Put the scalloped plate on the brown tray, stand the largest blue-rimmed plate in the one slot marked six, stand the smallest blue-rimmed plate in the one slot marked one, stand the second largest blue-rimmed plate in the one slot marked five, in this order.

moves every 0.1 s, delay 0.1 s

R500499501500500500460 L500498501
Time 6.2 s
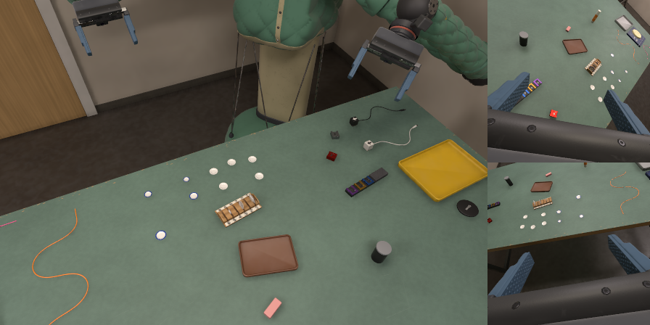C549 R415626451537560429411499453110e349651591 L577628412453557433412478543110e698667492

R502500499501501499460
R506502496503502498460
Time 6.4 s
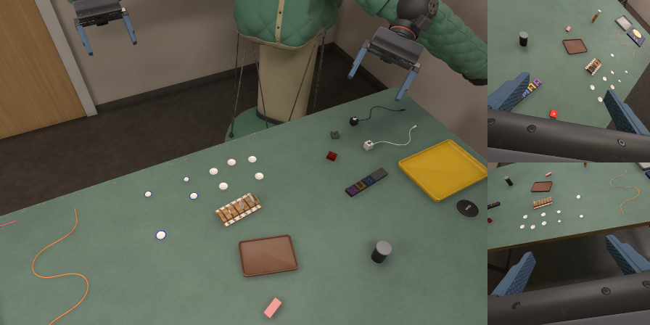C549 R415626451537560429411500454094e349651591 L577628412453557433412478543110e698667492

R513505489506504497460
R521509480510506495467
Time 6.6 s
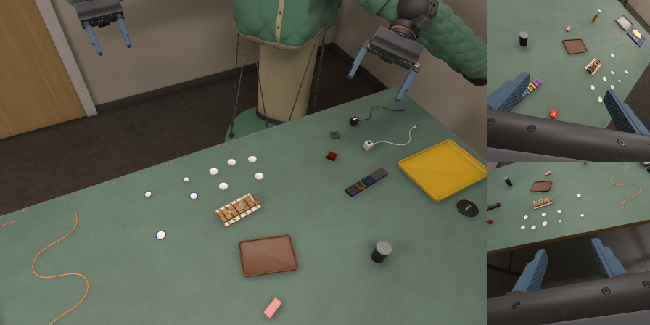C549 R417627450537562430411503455055e349652589 L577628412453557433412478543110e698666492

R527513474513508494500
R530515471515509493500 L501499501
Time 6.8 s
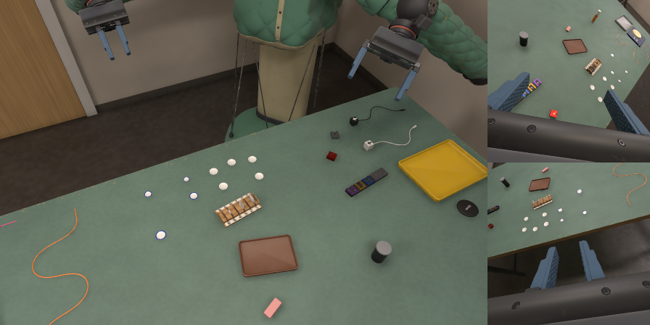C549 R422629445536566434409510460032e350653581 L577628412453557433412478543110e698666492

R532515471516511493500
R532514471516511494500
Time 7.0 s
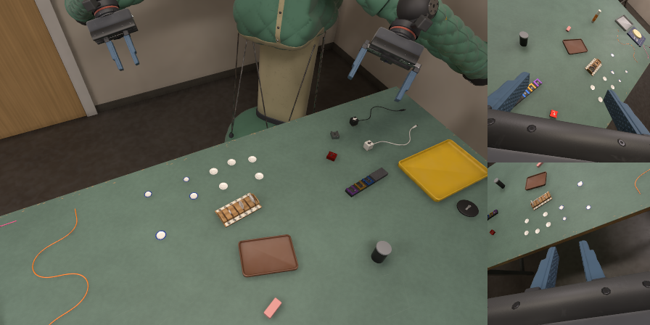C549 R428633438535571439407519468032e353654570 L577628412453557433412478543110e698666492

R532515471515512494500 L499498503
R532516470515512494500
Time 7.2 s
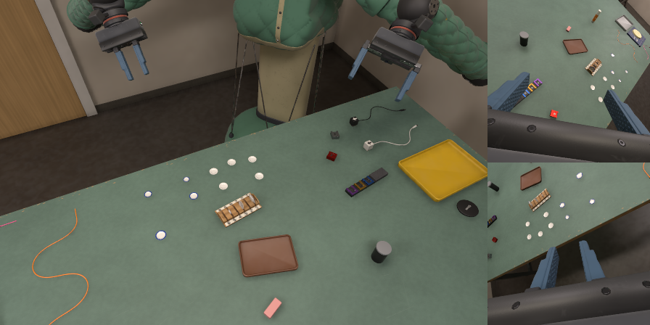C549 R435636432534577445406526479032e357654558 L577628412453557433412478543110e698667492

R532517470515513495500
R531516470515513496500
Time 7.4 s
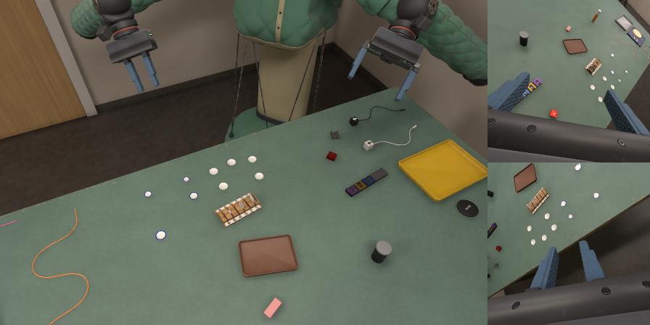C549 R442640425532581451406532490032e362655547 L577628412453557433412478543110e698666492

R532517470515513496500
R531517470515513497500
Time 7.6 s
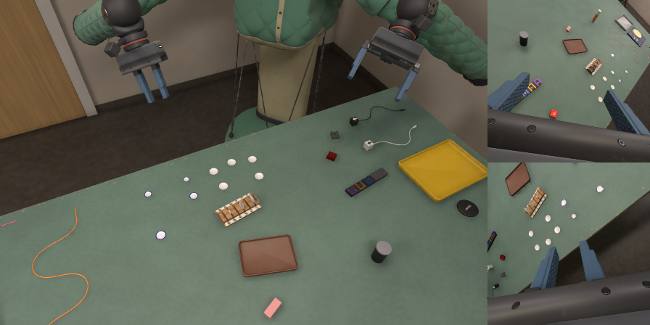C549 R449644418530585457406535504032e367655537 L577628412453557433412478543110e698666492

R530517471514514498500 L500498502
R532517470514514498500
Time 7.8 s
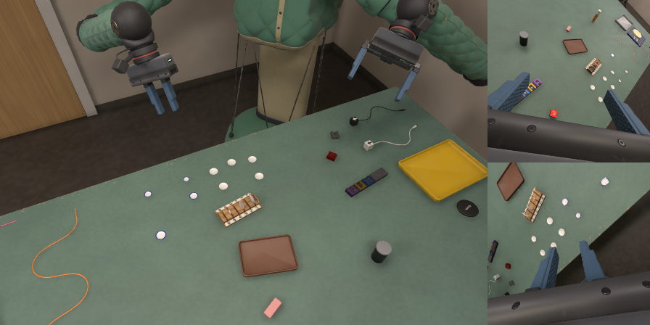C549 R455648412529589464408536516032e373654527 L577628412453557433412478543110e698666492

R532517470514515498500
R532518470514515499500
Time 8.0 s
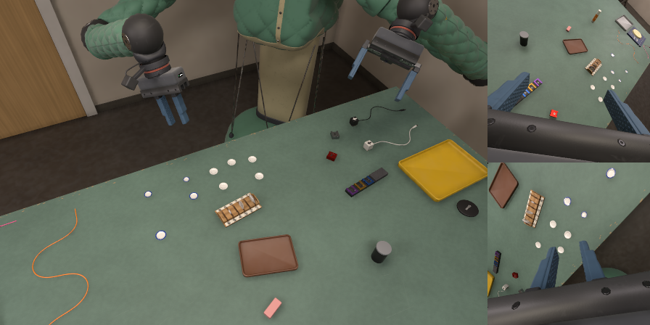C549 R462652405527592471411535529032e380654518 L577628412453557433412478543110e698666492

R531519470514515500500
R531519470513515501500
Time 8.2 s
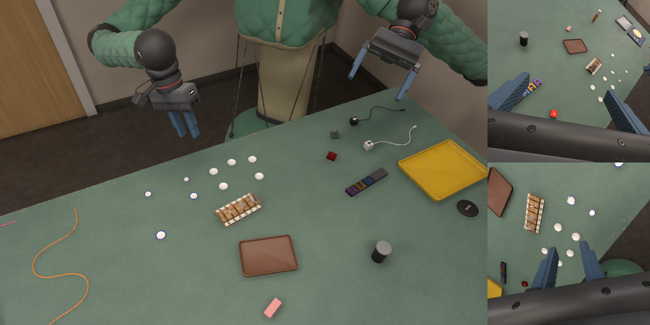C549 R469656398524594478415532542032e388653509 L577628412453557433412478543110e698666492

R531520471513515501500
R531520471512515501500
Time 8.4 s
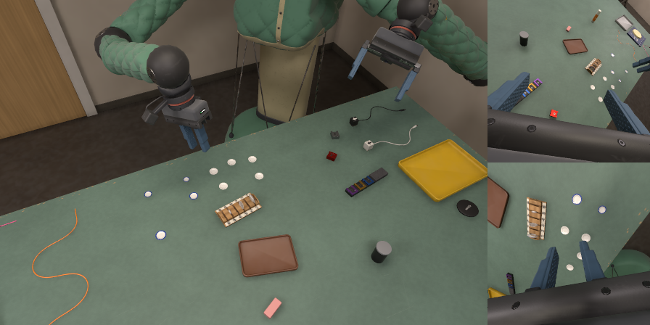C549 R475660392522596485420526554032e396652501 L577628412453557433412478543110e698666492

R531521471512515502500
R530522471512515503500
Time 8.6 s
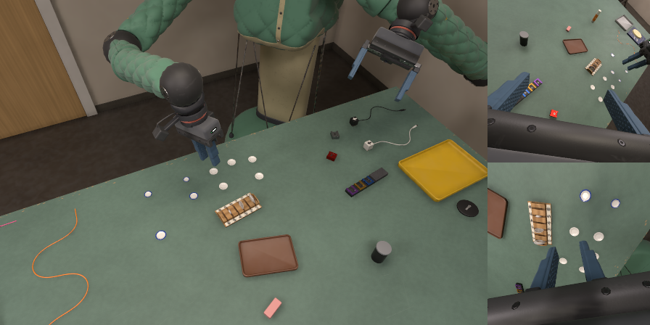C549 R482665385520598492427520565032e405651494 L577628412453557433412478543110e698666492

R529523473511514503500
R526523476509513503500
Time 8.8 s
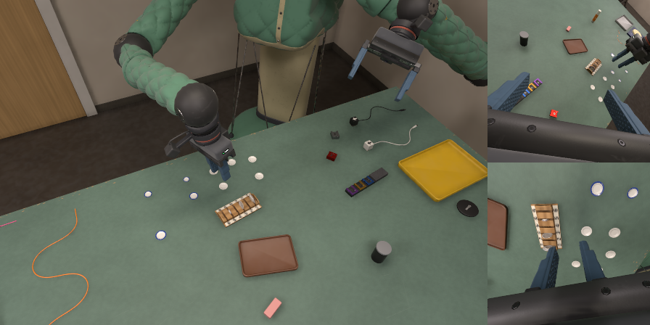C549 R488670379517599499434512574032e415649487 L577628412453557433412478543110e698666492

R522523480508511503500
R516521485506508503500
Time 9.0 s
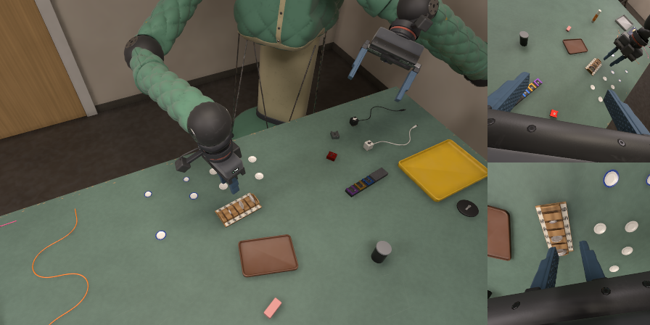C549 R494675374515599505441505580032e425648482 L577628412453557433412478543110e698666492

R509516491503505502500
R504512496501503501500
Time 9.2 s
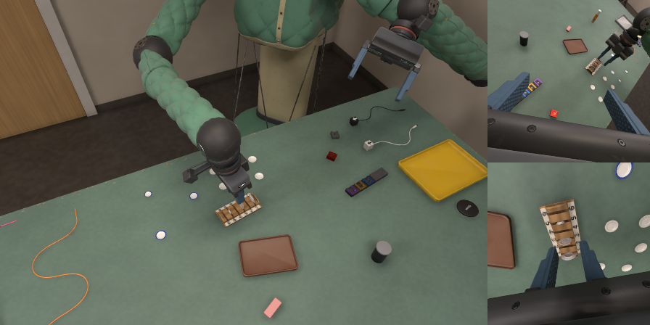C549 R497680371513599508445501583032e432647479 L577628412453557433412478543110e698666492

R500506499
hold
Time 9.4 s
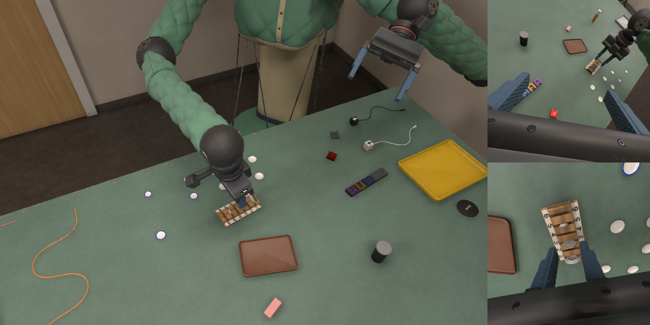C549 R497682370513599509446500584032e435647478 L577628412453557433412478543110e698666491

hold
hold
R500498502
